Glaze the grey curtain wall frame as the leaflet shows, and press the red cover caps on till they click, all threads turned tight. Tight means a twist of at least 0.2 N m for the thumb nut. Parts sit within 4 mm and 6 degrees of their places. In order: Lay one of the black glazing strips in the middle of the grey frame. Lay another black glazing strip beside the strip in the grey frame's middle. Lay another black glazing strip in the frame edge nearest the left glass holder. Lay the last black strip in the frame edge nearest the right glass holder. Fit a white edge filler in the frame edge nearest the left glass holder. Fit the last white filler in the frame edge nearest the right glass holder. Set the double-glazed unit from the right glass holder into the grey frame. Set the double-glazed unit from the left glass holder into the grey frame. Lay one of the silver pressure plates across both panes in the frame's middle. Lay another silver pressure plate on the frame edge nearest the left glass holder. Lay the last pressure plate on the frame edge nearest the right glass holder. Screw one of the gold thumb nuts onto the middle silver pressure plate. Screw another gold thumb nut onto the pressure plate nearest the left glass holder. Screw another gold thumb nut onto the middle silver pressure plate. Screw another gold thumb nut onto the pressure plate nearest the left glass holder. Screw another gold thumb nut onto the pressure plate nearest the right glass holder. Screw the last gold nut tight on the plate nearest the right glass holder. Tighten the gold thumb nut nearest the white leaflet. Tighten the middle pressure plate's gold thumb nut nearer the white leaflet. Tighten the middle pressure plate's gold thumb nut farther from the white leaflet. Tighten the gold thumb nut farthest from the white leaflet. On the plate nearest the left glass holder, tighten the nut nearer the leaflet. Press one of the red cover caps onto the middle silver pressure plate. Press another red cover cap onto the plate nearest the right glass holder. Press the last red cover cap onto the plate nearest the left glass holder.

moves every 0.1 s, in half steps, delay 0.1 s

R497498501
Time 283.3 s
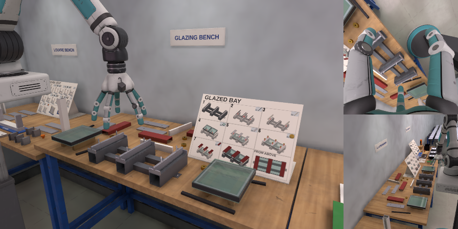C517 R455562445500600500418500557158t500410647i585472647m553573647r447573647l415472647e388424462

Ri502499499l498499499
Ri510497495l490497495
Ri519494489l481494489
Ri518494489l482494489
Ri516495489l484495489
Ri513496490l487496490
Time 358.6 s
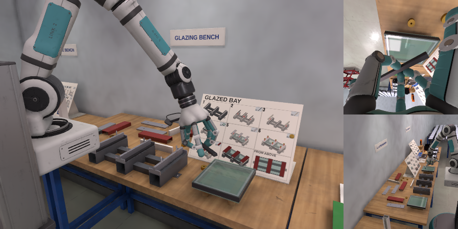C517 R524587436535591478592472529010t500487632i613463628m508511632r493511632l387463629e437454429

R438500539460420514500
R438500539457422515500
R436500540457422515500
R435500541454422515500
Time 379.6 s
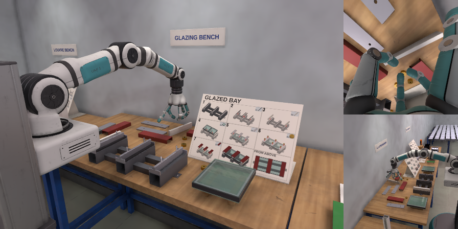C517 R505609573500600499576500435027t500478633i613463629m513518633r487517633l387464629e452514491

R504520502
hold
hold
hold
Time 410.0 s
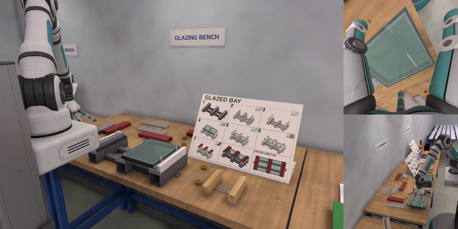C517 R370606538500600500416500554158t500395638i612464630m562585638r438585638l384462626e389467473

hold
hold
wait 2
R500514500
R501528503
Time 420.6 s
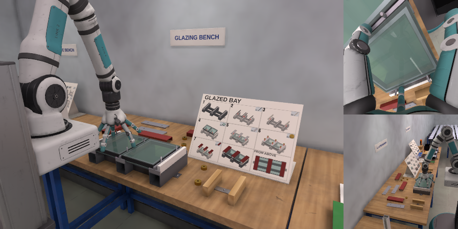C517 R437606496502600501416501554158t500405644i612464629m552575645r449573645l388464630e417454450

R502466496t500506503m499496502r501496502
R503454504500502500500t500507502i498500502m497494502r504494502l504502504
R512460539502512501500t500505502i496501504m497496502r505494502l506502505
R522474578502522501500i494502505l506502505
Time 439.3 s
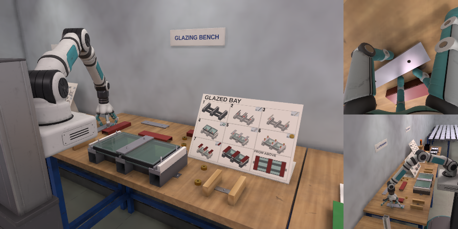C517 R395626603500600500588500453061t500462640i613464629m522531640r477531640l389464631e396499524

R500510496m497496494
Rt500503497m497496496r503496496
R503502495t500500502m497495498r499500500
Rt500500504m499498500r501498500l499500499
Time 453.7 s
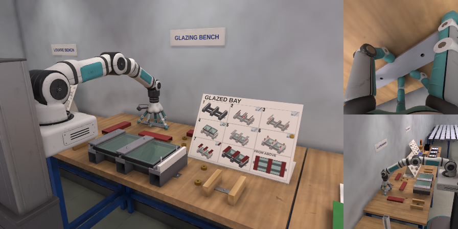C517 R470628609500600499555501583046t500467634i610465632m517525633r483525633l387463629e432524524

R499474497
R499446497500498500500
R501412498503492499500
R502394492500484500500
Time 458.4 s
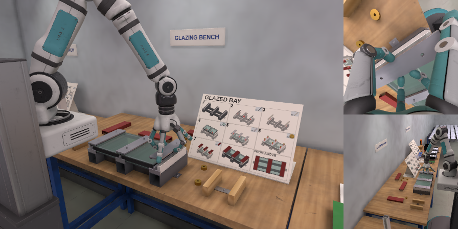C517 R494603465501600499416501554046t500466635i611464631m517524633r483524633l387463629e436457453

hold
hold
hold
R498502499501500498500
R498506499
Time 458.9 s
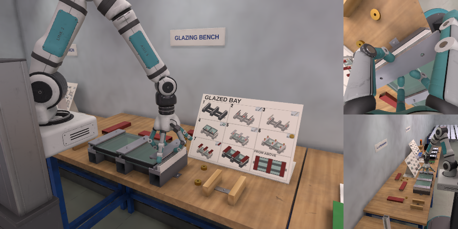C517 R494603465501600499416502554046t500466635i611464631m517524633r483524633l387463629e436457453

R499506497
R499506497
R498506499
R498506499
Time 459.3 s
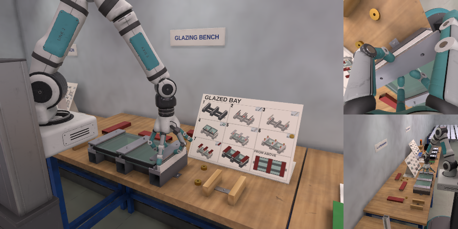C517 R494605465502600499416502554046t500466635i611464631m517524633r483524633l387463629e437458453

R498508499
R498508499
R498506499
R498506499
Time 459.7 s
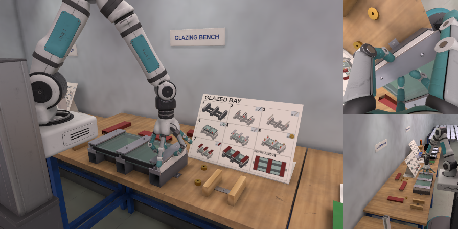C517 R494607465502600499416502554046t500466635i611464631m517524633r483524633l387463629e439459453

hold
hold
hold
Rt500510495i502499497m496492496r504492496l497499497
Rt500503499i501500499m499497499r501497499l499500499
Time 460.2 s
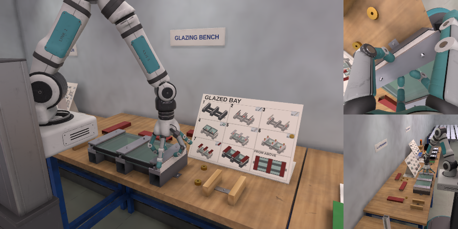C517 R494607465502600499416502554046t500466634i611464631m517524632r483524633l387463629e439459453

Rt500500501i500500501m500500501r500500501l501500500
Rt500499501m500501500r500501500l501500501
Rt500499501m501501499r499501499
Rt500499502m501501499r499501499l501500501
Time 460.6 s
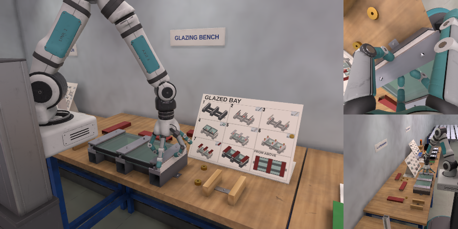C517 R494607465502600499416502554049t500464636i611464631m517526633r483526633l387463629e439459453

Rt500497504m502502501r498502501l501500501
Rt500495505i502499498m505506507r495506507
Rt500497503m504504506r496504506
Rt500500501i503499497m504504506r496504506l500501500
Rt500504498
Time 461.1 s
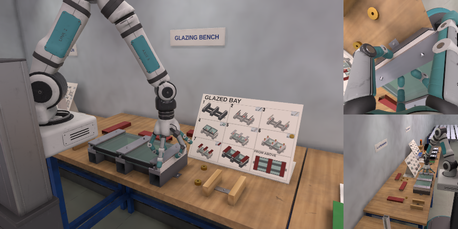C517 R494607465502600499416502554056t500459641i610464632m519528636r481528636l387463629e439459453

Ri503499497m505504504r496504504
Rt500502498m505505504r495505504
R498506499m506505504r494505504
R498506499498500499500t500499500m506505504r494505504
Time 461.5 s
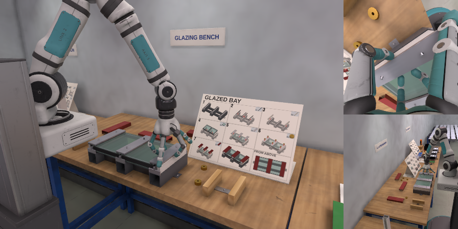C517 R494606465501600500416501554054t500463639i611464631m520528638r480528638l388464629e439459453

Rm506506504r494506504
R498506499m506506504r493506504
R498504499m506506504
R498502499m506506504r493506504
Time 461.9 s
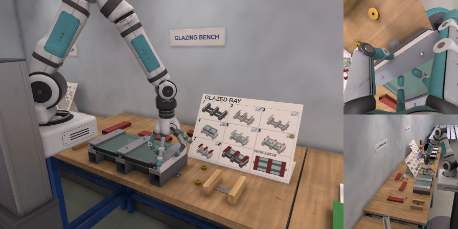C517 R494606465501600499416501554057t500462639i611464631m521529639r479529639l387464629e439459453

R498494499
R496486500
R496488500m502502500
R498492499m497497498r503497498
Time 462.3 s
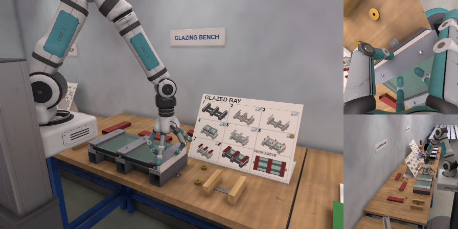C517 R494604465502600499416502554067t500462639i611464631m526534642r473535642l387464629e437458453

Rm496496497r505496497
hold
R498496499t500501499m498498498
R497476501t500505495m497496495r503496495
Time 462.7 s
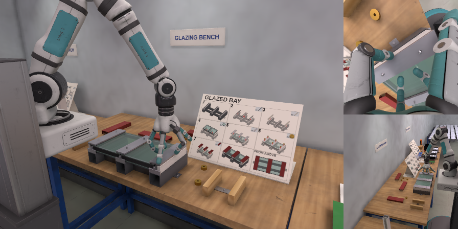C517 R494604465502600499416502554060t500462639i611464631m523531640r477531640l387464629e436457453

R494456508500502500500t500508494m495494493r505494493
R474458539500508500500t500509495m497496494r506492494
R453470573500514500500m497496497r503496497
R440484595500518500500m497496499r502497499
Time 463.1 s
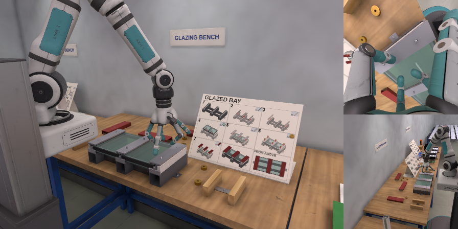C517 R490596470502600499418502557045t500471633i611464631m519526633r482525633l387464629e430454453

R439492601502522501500t500497500r502498499
R448498606502526501500t500497500
R463500611502528501500t500499500
R493500615504528502500t500502500r500499500
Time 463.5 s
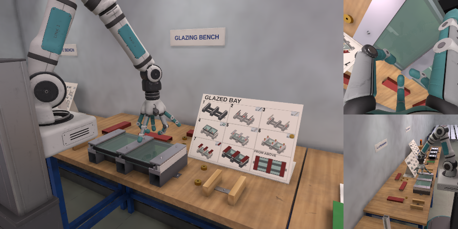C517 R479595493502600498429503570041t500470633i611464631m516522632r484523633l387464629e423453459

R523500612504530502500
R553500602504530502500i501499499r500499500
R573502592502528501500t500501500i502499498
R585506582502528501500
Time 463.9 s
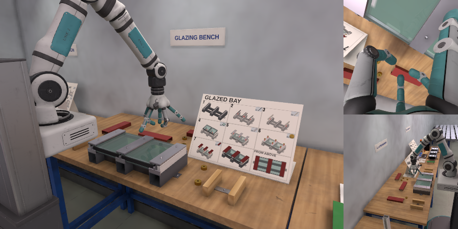C517 R485595516501600499446501584039t500472633i612464630m516522632r484522633l387464629e429458470

R588518575502526501500i501500499
R577544560503524499500
R559572543503522499500
R539592519503518499500
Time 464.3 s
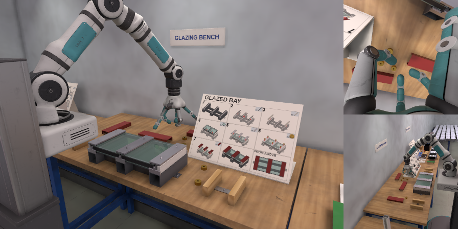C517 R502602531500600499463501593038t500473633i613463629m516522632r484521632l387464629e442470481

R527594495501512498500
R527568477501506498500
R532536471
R524512478
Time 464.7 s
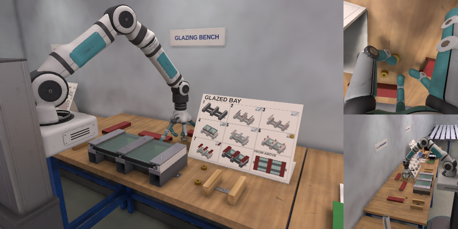C517 R509619530500600499470501595038t500473633i613463629m516522632r484521632l387464629e452482487

hold
hold
hold
hold
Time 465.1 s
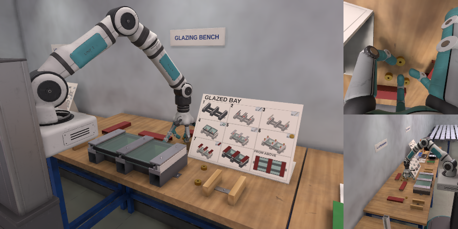C517 R511620528500600500470500595038t500473633i613463629m516522632r484521632l387464629e454484486

R500516500
R500532500
R501540498
R501534498
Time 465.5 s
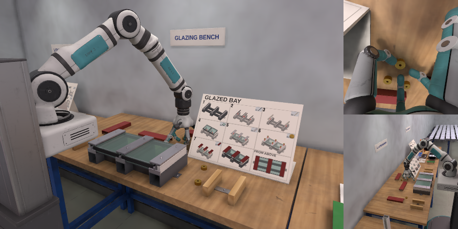C517 R512624529500600499470501595038t500473633i613463629m516522632r484521632l387464629e455486487

R499520497
hold
hold
hold
hold
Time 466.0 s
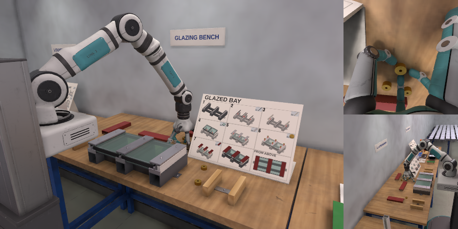C517 R512628528500600499470501595038t500473633i613463629m516522632r484521632l387464629e457489488

R498500499t500504500m498497500r502497500
Rt500505500m497496500r503496500
Rt500505500
Rt500504500m497496500r503496500
Rt500504500m497496500r503496500
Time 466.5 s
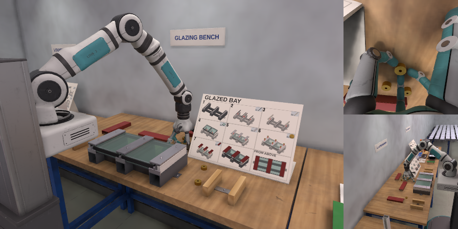C517 R512628528500600499470501595029t500478633i613463629m514519632r487518632l387464629e457489488

Rt500504500m497496500r503496500
Rt500504500m497496500r503496500
Rt500499500m497496500r500500499
Rt500501499m500500499r501499499
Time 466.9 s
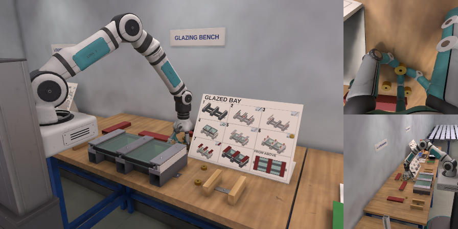C517 R512628528500600500470500595021t500481633i613463629m511515633r489515633l387464629e457489488

Rt500504497i498501502m499498497r502497497l502500502
Rt500507496i494502505m498497497r504495497l506502505
Rt500505497
R495488502i494502505r502496498l506502505
